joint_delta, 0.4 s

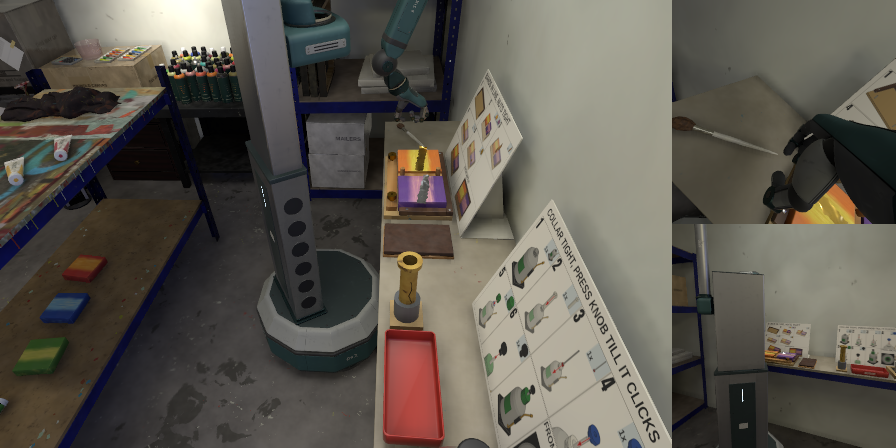R joints 15 67 138 -56 11, 356 -59 105, -6 14 -99, 91 -41 -12, 17, tips 17 23 106, 17 67 108, 6 44 74. Torso joints 898. Base. Camera -360 -1125 735, 29 72 -64, 91 -42 -6

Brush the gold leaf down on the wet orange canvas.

R347561443429553496t500503500i500499500m501500500 B500500500
